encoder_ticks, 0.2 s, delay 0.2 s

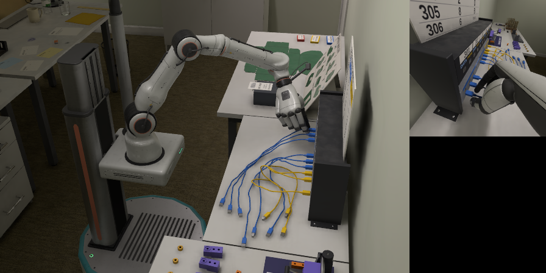R joints -30 30 86 -73 84 125, 721 168 93, 48 0 -88, 0 -100 0, 5, tips 21 47 177, 22 86 178, 9 61 105, -14 58 92, -31 55 85. Torso joints 356. Base. Camera 745 -1514 1144, -22 81 -55, 97 24 -3
1706,2387,3021,1215,2999,3475,5,21,47,177,22,86,178,9,61,105,-14,58,92,-31,55,85,356,0,0,2048

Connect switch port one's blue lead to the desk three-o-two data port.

1702,2367,3031,1214,3011,3465,6,21,46,176,22,88,178,9,61,105,-14,57,94,-30,55,85,356,0,0,2048
